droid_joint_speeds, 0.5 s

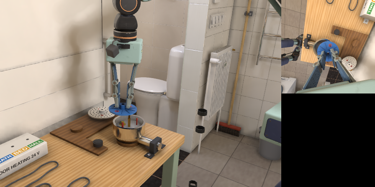R joints -17 38 34 91 -25 57 108, 442 348 136, 2 1 -100, 77 64 2, 19. Torso joints 412. Camera -114 857 454, 64 -67 -36, -71 -70 4

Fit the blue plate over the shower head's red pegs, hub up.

[-0.01, -0.05, -0.03, 0.13, 0.02, -0.08, 0.17, 1.00, 0.001]
